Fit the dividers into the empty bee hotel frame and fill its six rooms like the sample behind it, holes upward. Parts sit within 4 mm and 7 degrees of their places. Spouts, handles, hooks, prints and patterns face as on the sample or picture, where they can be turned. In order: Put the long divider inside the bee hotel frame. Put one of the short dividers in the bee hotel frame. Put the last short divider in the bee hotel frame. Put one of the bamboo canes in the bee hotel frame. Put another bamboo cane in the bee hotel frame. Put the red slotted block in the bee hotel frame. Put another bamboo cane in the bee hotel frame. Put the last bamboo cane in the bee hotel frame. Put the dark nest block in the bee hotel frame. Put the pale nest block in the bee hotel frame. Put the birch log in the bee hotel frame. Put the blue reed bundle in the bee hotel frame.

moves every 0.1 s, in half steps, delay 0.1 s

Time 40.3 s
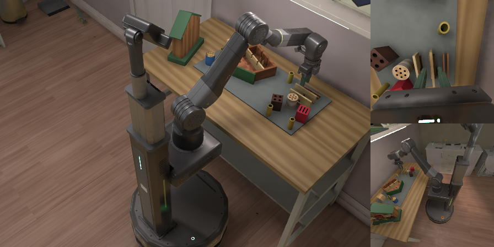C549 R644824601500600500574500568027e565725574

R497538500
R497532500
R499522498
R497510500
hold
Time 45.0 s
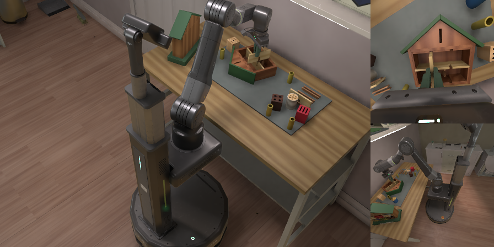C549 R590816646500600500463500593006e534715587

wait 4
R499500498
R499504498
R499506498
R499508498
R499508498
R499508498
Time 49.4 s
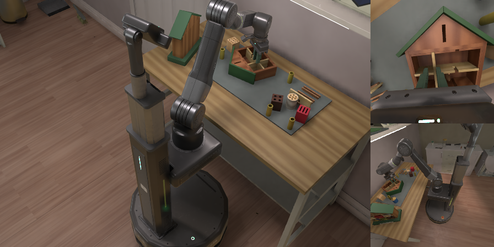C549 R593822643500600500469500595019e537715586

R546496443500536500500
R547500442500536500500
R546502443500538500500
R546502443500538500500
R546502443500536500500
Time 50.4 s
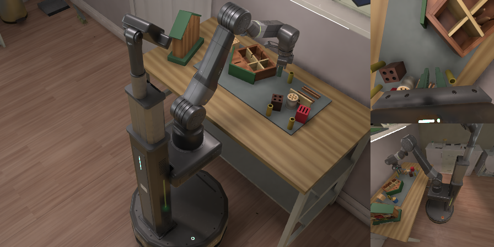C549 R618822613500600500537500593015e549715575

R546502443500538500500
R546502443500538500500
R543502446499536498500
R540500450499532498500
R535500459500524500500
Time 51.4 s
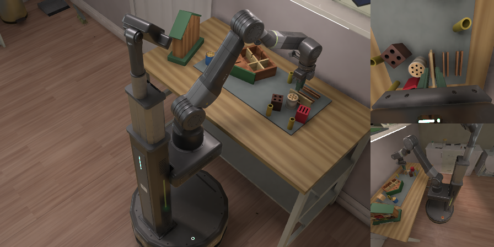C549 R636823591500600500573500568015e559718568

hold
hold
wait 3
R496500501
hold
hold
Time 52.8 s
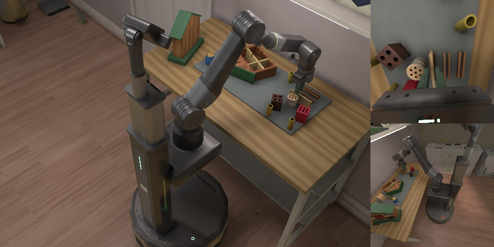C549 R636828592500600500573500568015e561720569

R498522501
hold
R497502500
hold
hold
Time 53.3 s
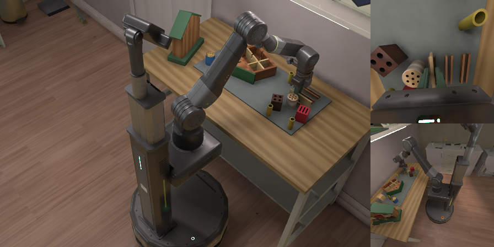C549 R636834592500600500573500568015e563722570

R499498498500502500484
hold
hold
hold
R497496500
R497478500
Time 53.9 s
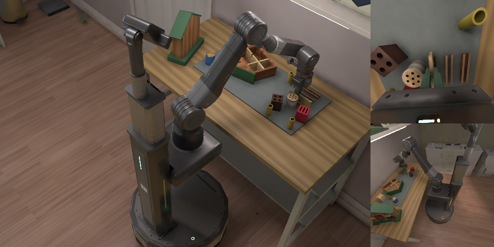C549 R636834592500600500574500567007e563722570

R498454501502498499500
R493428505502496499500
R488412514500490500500
R474418533500478500500
R460436550500468500500
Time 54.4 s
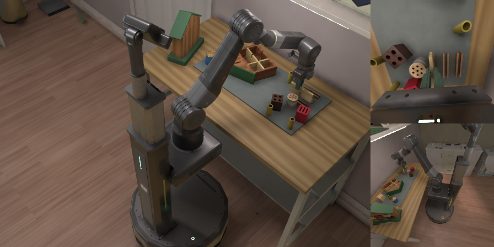C549 R634818594500600500570500572006e555716567

R449464563498464501500
R445484571500464500500
R444496573500464500500
R444496573500462500500
R444498573500462500500
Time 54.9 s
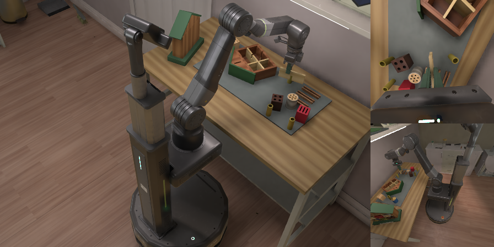C549 R621811612500600500542500591006e546713573

R441498573501464502500
R441498573501464502500
R444498573502464499500
R444500573502462499500
R443500572500462500500
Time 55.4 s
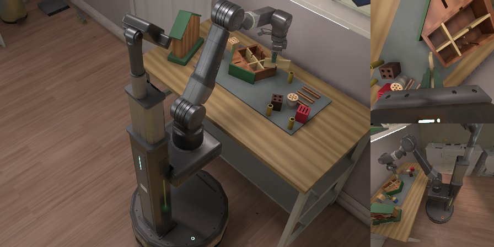C549 R607811630500600500512500599006e540713579

R443498572500464500500
R443498572501464502500
R445500571501464502500
R448504568500466500500
R455510558500472500500
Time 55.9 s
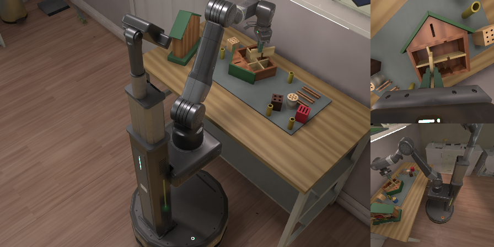C549 R590811652500600500474500597006e533716589

R463520545500482500500
R480522527503492500500
R491518509
R499510498
R500502497500500500500
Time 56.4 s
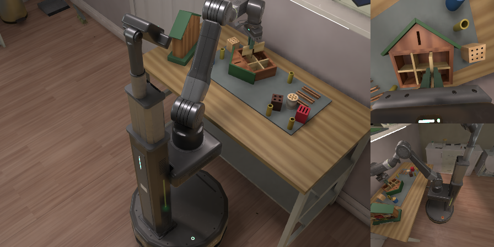C549 R584816661500600500463500593006e532719594

hold
hold
R499498498
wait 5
R500498497
R502498496
hold
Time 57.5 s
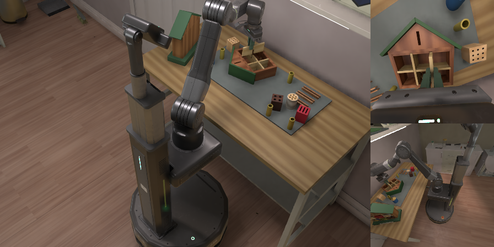C549 R584816661500600500463500593006e532719594

hold
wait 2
R500502497
R500506497
R500508497
R499508498
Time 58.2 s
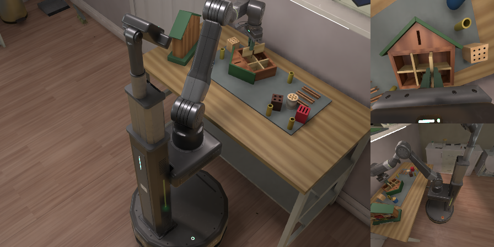C549 R584817661500600500463500593006e532719594

R499510498
R499508498
R500506497
hold
hold
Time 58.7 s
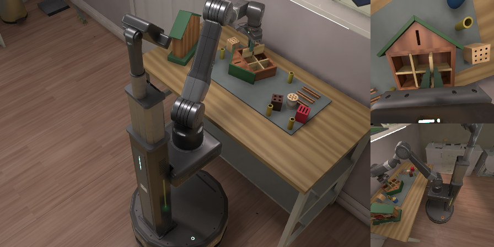C549 R584819661500600500463500593006e533719595

R500514497
R500530497
R500540497
R500544497
R500542497
R500538497
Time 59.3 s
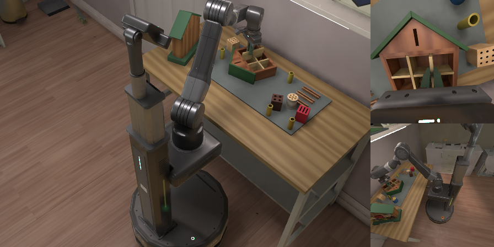C549 R584827661501600500463500593006e534722598

R500532497
R500524497
hold
R500508497
hold
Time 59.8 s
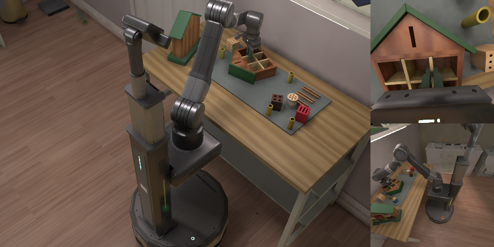C549 R584832661500600500463500593006e535723600

hold
R500504497
R500500497
hold
hold
R500500497500500500513
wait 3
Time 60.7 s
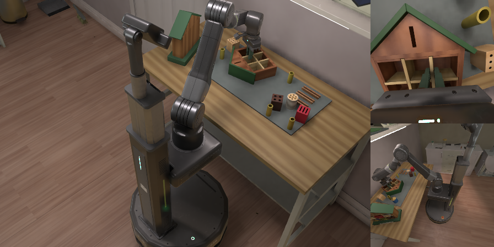C549 R584832661500600500463500593019e535724599

R498488497
R498472497
R490454502
R472444510
R448454517500498500519
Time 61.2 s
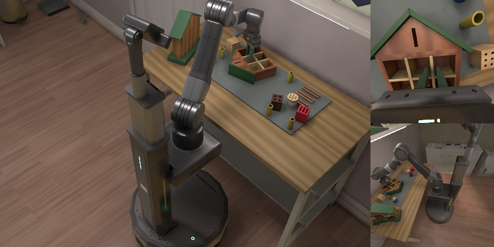C549 R583825661500600500463500593019e532720597

R425478526
R411500530
R408506533
R414506531500498500500
R425506526
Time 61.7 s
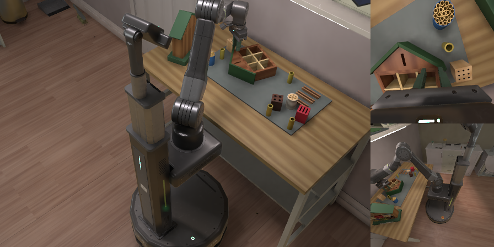C549 R564822668500600500462500593038e523718597

R444504517
R464502511
R479500505
R488498504
R493498500
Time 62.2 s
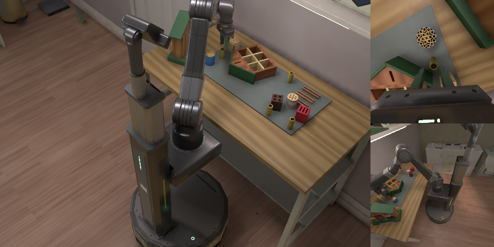C549 R551823673501600500461500592038e517719600

hold
hold
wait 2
R500512497
R502528499
R502532499
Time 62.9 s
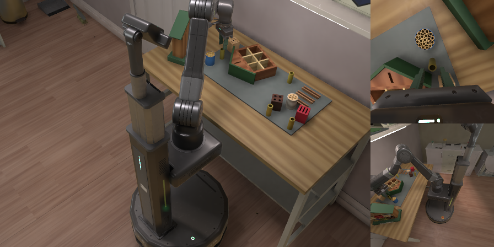C549 R550824674500600500461500592038e517719600

R500524497
R499512496
hold
hold
hold
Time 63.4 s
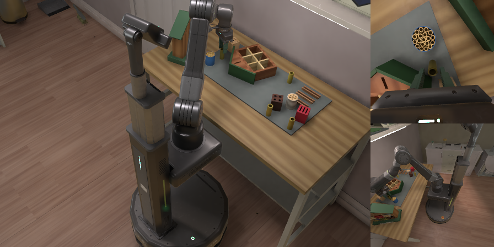C549 R550830674500600500461500592038e517721602

R500498497500500500481
hold
hold
hold
R499498498
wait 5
R500488497500500500494
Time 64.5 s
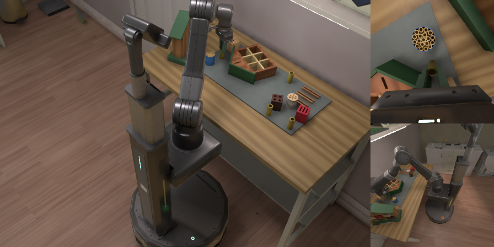C549 R550830674500600500461500592024e517721602

R500470497
R503446498
R507424495
R523416491
R546422482
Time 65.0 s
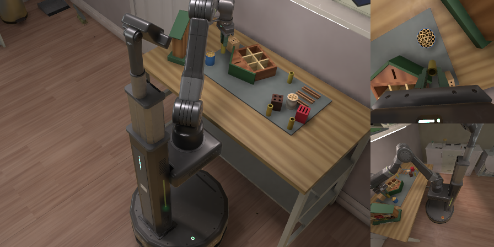C549 R552815673500600500461500592024e517717597

R569444476
R585470472
R594488471500502500500
R595496468
R595500468
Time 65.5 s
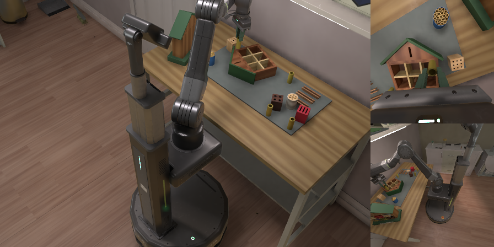C549 R572807667500600500462500592024e524716593

R595502468
R585506472502502499500
R566516478
R541520486
R519522492
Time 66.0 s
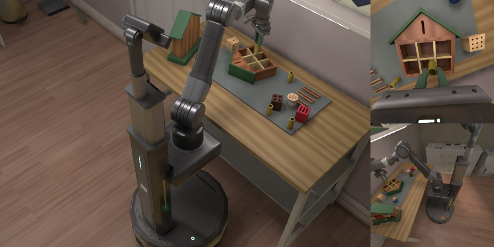C549 R594809660500600500463500593024e536720594

R505514497
R500506497
hold
hold
hold
R496504498
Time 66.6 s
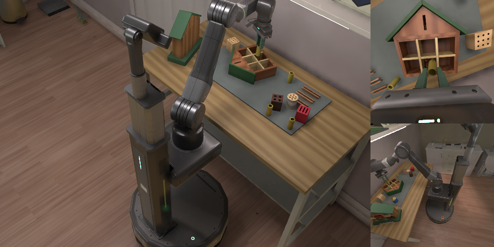C549 R595812660500600500463500593024e538721595

R496512498499500498500
R499518498
R499524498
R499534498
R499542498
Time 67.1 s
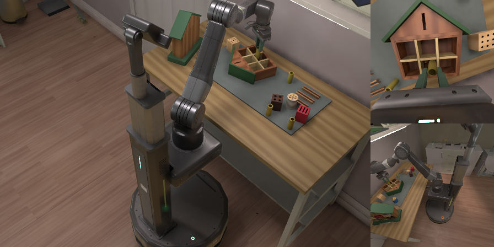C549 R595818660501600500463501593024e538722596

R499542498
R499534498
R499526498
R499516498
R499506498
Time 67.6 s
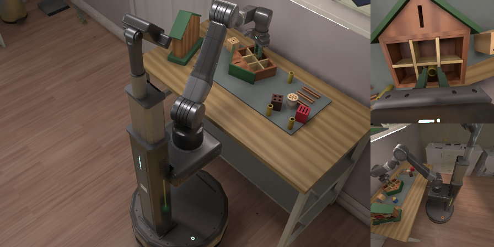C549 R595827660501600500463501593024e540725599

hold
hold
R499498498500500500510
R499498498500500500505
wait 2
R500498497
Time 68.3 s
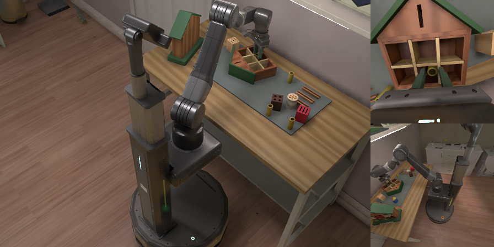C549 R595828660501600500463501593029e540725599

hold
R499488496
R500470493
R505460472
R515466438500504500500
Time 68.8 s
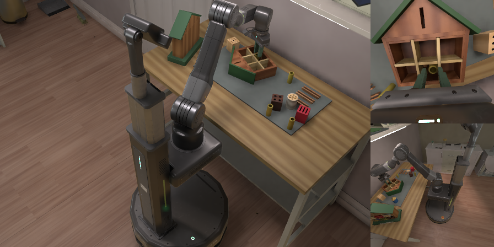C549 R595824659501600500463501593029e539724598

R521478412500506500510
R522492399500506500500
R523500396500506500500
R524502395500506500500
R524502395500506500500
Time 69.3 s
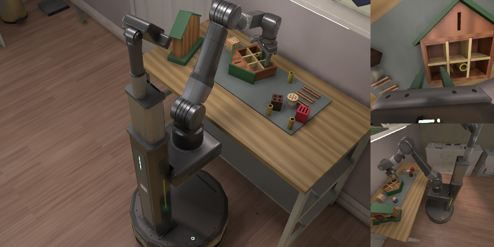C549 R601820635501600500468500595039e539715584

R523502396500508500500
R523500396500508500500
R523500396498506501500
R524502398498506501500
R524502398500506500500
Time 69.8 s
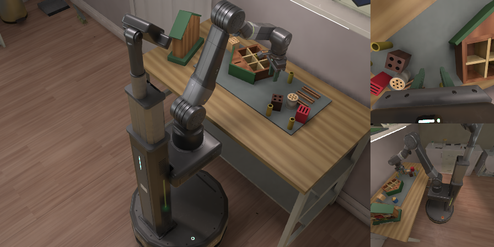C549 R607821607500600500473500596039e540710571

R523500396499506498500
R523502396499508498500
R523502396500508500500
R523502396500506500500
R523500396498506501500
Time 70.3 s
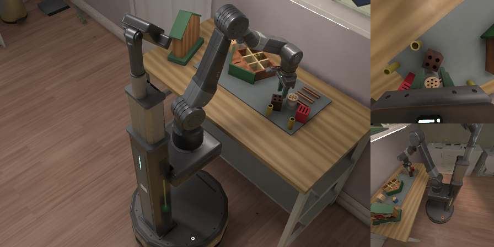C549 R614822579500600501480499598039e542707559

R524502398497508500500
R523502403499506498500
R520502410500504500500
R516500428500504500500
R510500451
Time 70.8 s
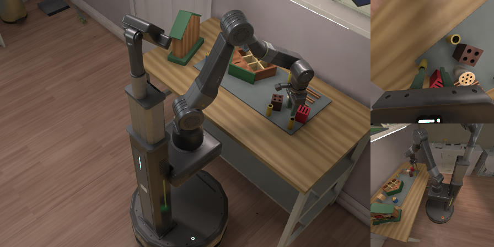C549 R620823553500600501485499599039e547707550

R505498472
R501498484
R500500493
hold
R497498500
